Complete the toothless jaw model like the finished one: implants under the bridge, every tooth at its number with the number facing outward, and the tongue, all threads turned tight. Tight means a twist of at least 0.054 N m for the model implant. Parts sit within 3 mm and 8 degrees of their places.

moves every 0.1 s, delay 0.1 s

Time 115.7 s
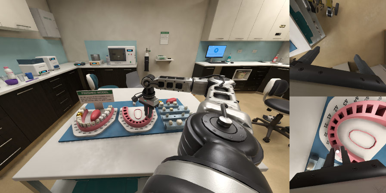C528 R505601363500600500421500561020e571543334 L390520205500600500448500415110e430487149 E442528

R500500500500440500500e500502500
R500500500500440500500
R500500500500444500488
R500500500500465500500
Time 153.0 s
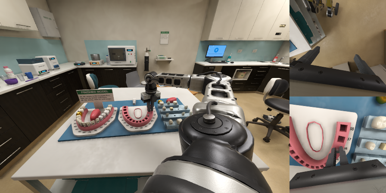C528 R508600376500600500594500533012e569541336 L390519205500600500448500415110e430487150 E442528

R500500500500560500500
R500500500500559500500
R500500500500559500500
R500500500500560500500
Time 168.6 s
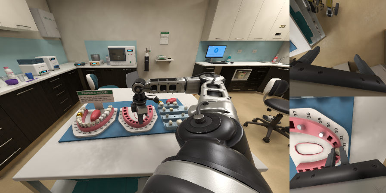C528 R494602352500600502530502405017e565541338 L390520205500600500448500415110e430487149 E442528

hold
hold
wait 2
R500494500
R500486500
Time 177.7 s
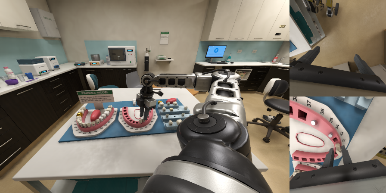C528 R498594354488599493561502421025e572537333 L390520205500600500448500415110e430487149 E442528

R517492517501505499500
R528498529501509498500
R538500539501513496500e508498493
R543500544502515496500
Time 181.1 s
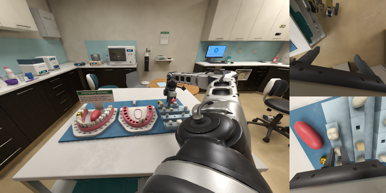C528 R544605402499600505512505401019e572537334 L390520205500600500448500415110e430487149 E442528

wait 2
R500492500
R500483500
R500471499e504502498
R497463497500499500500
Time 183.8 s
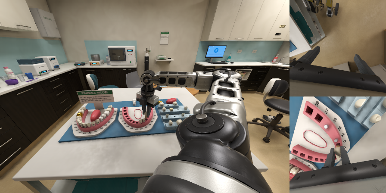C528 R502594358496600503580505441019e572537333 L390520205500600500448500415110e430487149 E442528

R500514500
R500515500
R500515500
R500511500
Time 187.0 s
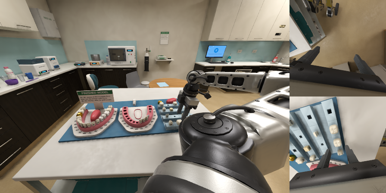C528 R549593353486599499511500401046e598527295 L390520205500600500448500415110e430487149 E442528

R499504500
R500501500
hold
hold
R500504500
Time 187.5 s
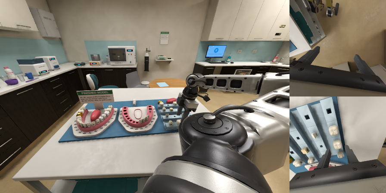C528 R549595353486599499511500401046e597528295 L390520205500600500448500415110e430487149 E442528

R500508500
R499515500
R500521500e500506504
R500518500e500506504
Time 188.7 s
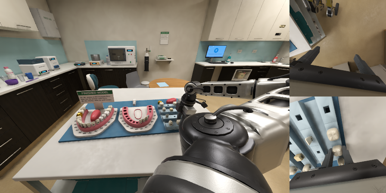C528 R549605353486599499511500401028e597530297 L390520205500600500448500415110e430487149 E442528

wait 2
R500493500
R500484500
R500472500
R498464502500497500500e499494498
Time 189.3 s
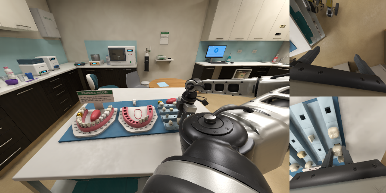C528 R549598353486599499511500401028e597528296 L390520205500600500448500415110e430487149 E442528

R490471508500489499500e496499511
R480485516500479498500e491504528
R468495525501467498500e482508545
R459499532501458498500e473511555
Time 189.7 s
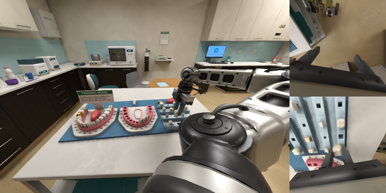C528 R543589358488599496534500406028e595528302 L390520205500600500448500415110e430487149 E442528

R455500535501454498500e465515558
R454500536500453499500e459519555
R455500536499453500500
R457501534499455501500
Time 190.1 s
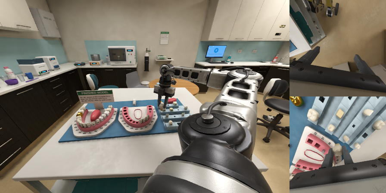C528 R523589373495599490586499450028e580535326 L390520205500600500448500415110e430487149 E442528

R465501527499463501500
R474501520499473501500
R486503511499485501500
R495506504
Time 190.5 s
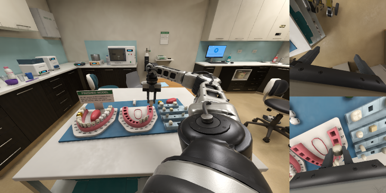C528 R509590383500599486600500497028e562542340 L390520205500600500448500415110e430487149 E442528

R500508501
R501507500501500500500
R501504500
hold
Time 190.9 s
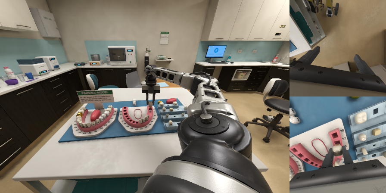C528 R509593384500599486600500499028e560543341 L390520205500600500448500415110e430487149 E442528

hold
R500502500
R500504500
R500509500
R500514500
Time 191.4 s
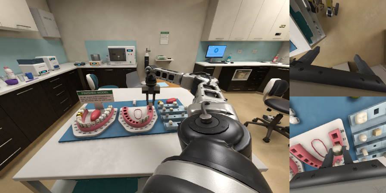C528 R509594384500599486600500499028e560543341 L390520205500600500448500415110e430487149 E442528

R500516500
R500515500
R500511500
R500506500
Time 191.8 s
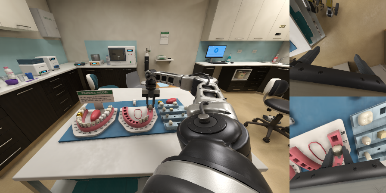C528 R509600384500599486600500499028e560544341 L390520205500600500448500415110e430487149 E442528

hold
hold
hold
R500501500500500500510
R500501500500500500509
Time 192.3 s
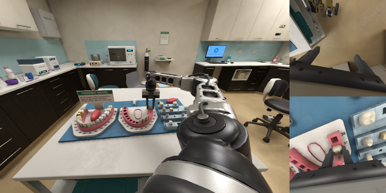C528 R509601384500599486600500499028e560544341 L390520205500600500448500415110e430487149 E442528

hold
hold
hold
hold
R500493500
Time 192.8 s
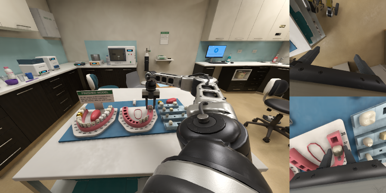C528 R509602384500599486600500499037e560544341 L390520205500600500448500415110e430487149 E442528

R500485500
R501477500
R503475501500502500506
R512483505501511499500
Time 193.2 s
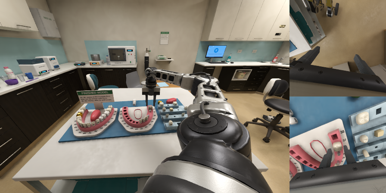C528 R509594384500599486600500499037e560543341 L390520205500600500448500415110e430487149 E442528

R524493510502521497500
R538499516503533496500
R548500520504542496500
R554500521504546496500
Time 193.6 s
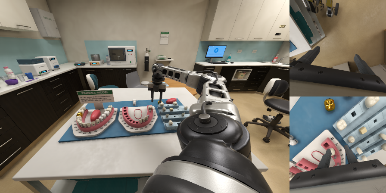C528 R522591389499600490592497461043e565541338 L390520205500600500448500415110e430487149 E442528

R555500521504547496500
R554500522504547497500e511498493
R551501521504545498500
R542501517504536499500
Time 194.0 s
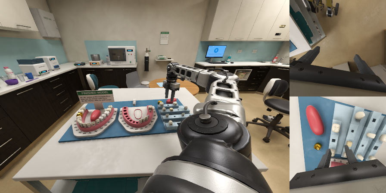C528 R548591400499600497536498407043e572538333 L390520205500600500448500415110e430487149 E442528

R531501512503526499500
R516505507501515499500
R505509503
R500510501
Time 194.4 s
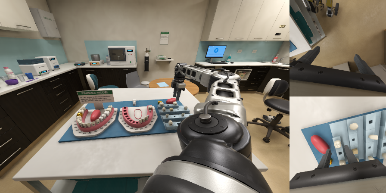C528 R557593404500600500511500401043e572538333 L390520205500600500448500415110e430487149 E442528

R500508499
R500505499501500500500
hold
hold
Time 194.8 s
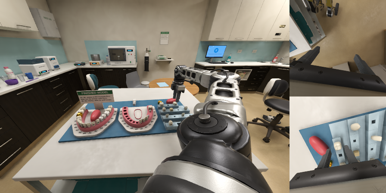C528 R557596404500600500511500401043e573538333 L390520205500600500448500415110e430487149 E442528

hold
R499503501
R499508501
R500516500
R500521499
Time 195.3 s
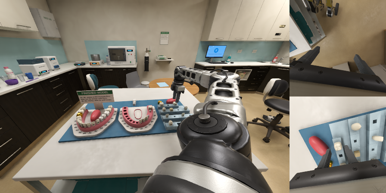C528 R557598404500600500511500401043e572538333 L390520205500600500448500415110e430487149 E442528

R500517500
R500510500
R500505500
hold
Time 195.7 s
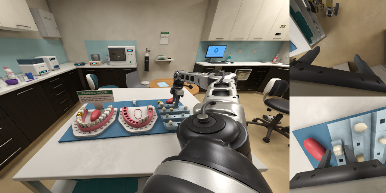C528 R557604404500600500511500401043e572539334 L390520205500600500448500415110e430487149 E442528

hold
R500500500500500500460
R500500500500500500460
R500500500500500500460
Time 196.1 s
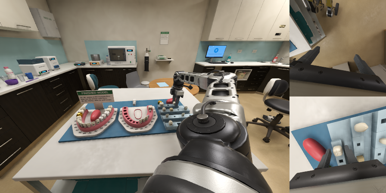C528 R557605404500600500511500401041e572539334 L390520205500600500448500415110e430487149 E442528

hold
hold
hold
R500492500
R500483500
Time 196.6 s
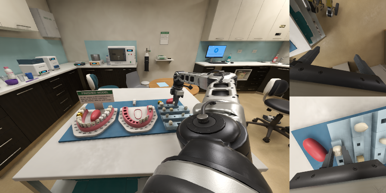C528 R557604404500600500511500401026e572538334 L390520205500600500448500415110e430487149 E442528

R500471500
R497465499500497500500
R487474496500487500500
R474488494500476500500
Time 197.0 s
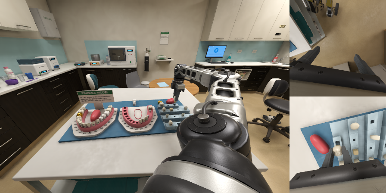C528 R554591403500600501520501402026e573537333 L390520205500600500448500415110e430487149 E442528

R461497492499464500500
R451500490499455500500
R447501488500452500500
R447501487500451500500
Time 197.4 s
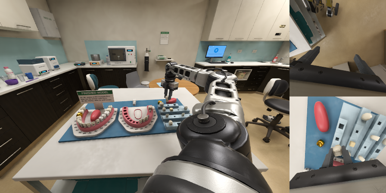C528 R537591399500600500567500426026e571538335 L390520205500600500448500415110e430487149 E442528

R448500488500451500500
R449500488500453500500
R458500490500460500500
R469500493500470501500
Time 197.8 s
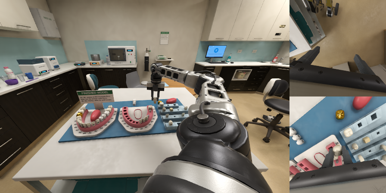C528 R513591393501600500600499495026e562542340 L390520205500600500448500415110e430487149 E442528

R482502496500483501500
R493504499
R499506500500499500500
R500506500
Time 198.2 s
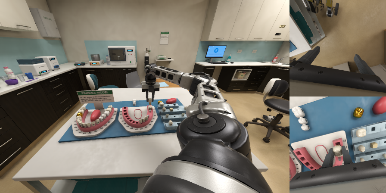C528 R509592392500600500599500510026e559544341 L390520205500600500448500415110e430487149 E442528

hold
hold
R501500500
hold
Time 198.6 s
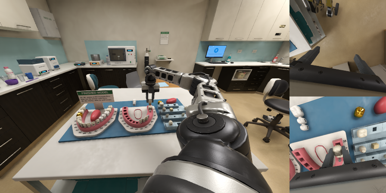C528 R509593392500600500599500510026e559544341 L390520205500600500448500415110e430487149 E442528

hold
hold
R500502500499500504500
R500504500499500507500
R500509500500500505500
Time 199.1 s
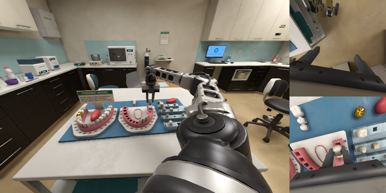C528 R509593392498600500599502510026e560543341 L390520205500600500448500415110e430487149 E442528

R500514499
R500516500
R500515500
R499511500
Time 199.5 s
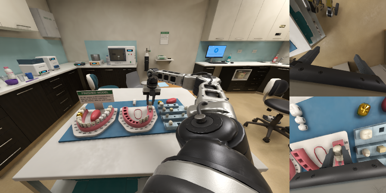C528 R509600392493600499599507510026e562543340 L390520205500600500448500415110e430487149 E442528

R500506500
hold
hold
hold
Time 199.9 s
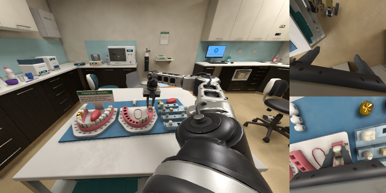C528 R509602392493600500599507510026e562543340 L390520205500600500448500415110e430487149 E442528

R500502500500500500510
R500502500500500500509
R500500500
hold
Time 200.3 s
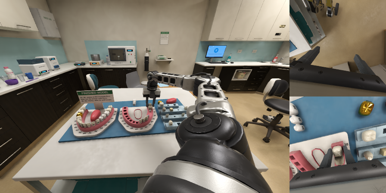C528 R509602392493600500599507510035e562543340 L390520205500600500448500415110e430487149 E442528

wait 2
R500494500
R500487500
R500479500
R502476499500498500497
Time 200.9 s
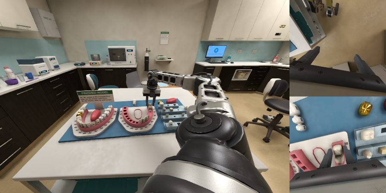C528 R509598392493600500599507510035e562543340 L390520205500600500448500415110e430487149 E442528

R508482497500492500500
R517493493501485500500
R531498487502474499500e527489484
R543500482502463498500e534488476
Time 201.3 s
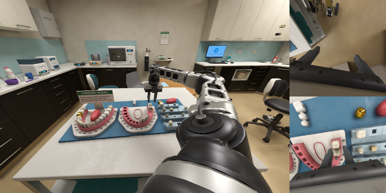C528 R513592391493600500597507522032e565540338 L390520205500600500448500415110e430487149 E442528

R548500480503458498500
R550500479502456498500
R551500478502455498500
R550500478502454498500
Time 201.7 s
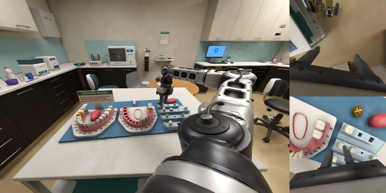C528 R533592383496600501568502573032e580535326 L390521205500600500448500415110e430487149 E442528

R549500479501456497500e524492465
R545500481501459497500e520498468
R535500485500468498500e514498475
R523501490500479499500
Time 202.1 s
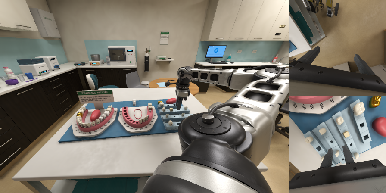C528 R554592373499600502509498600032e591530311 L390520205500600500448500415110e430487149 E442528

R512506496500489499500
R504510499
R500511500500499500500
R500508500
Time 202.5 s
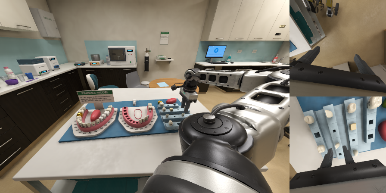C528 R561594371500600502489498599032e594530306 L390520205500600500448500415110e430487149 E442528

R500504501
hold
R500500500
hold
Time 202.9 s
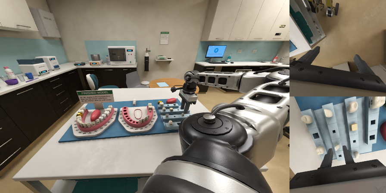C528 R560596371500600502488498599032e593530307 L390520205500600500448500415110e430487149 E442528

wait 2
R500503500
R500508500
R500516500
R500521500
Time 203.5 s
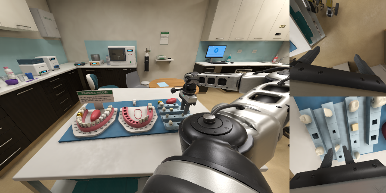C528 R561599371500600502488498599032e593530307 L390520205500600500448500415110e430487149 E442528

R500517500
R500510500
R500505500
hold
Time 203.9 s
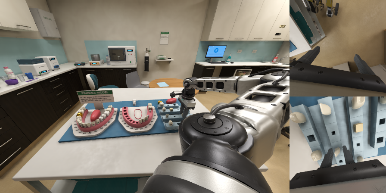C528 R561605371500600502488498599032e593531308 L390520205500600500448500415110e430487149 E442528

hold
R500499500500500500468
hold
hold
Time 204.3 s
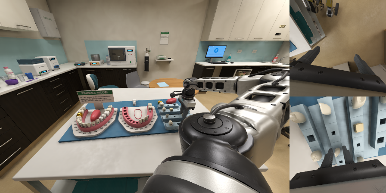C528 R561605371500600502488498599017e593531308 L390520205500600500448500415110e430487149 E442528

hold
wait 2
R500493500
R499484500e502500496
R499468499e502498495
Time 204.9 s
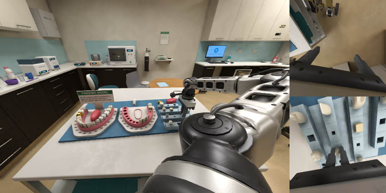C528 R561603371500600502488498599015e593531307 L390520205500600500448500415110e430487149 E442528

R496456499e501495496
R485459496500501500500
R470470492500503500500
R454484488499504500500
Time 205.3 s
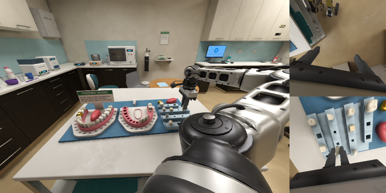C528 R558588370500600503489497599015e593529306 L390520205500600500448500415110e430487149 E442528

R442495485499504500500
R436500483500505500500
R436500482500505500500e479509533
R436500483500505500500e473515538
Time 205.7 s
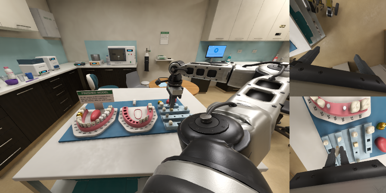C528 R534584364500600502496498600015e588528315 L390520205500600500448500415110e430487149 E442528

R435500483500505501500
R436501483500505501500
R439501484500505501500
R449502486500504500500
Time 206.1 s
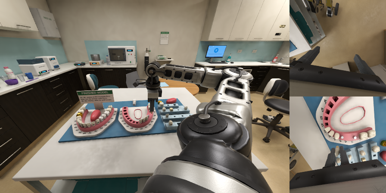C528 R506584356500600502503498600015e574536332 L390520205500600500448500415110e430487149 E442528

R462505490500503500500
R480514495
R493522498500501501500
R499521499
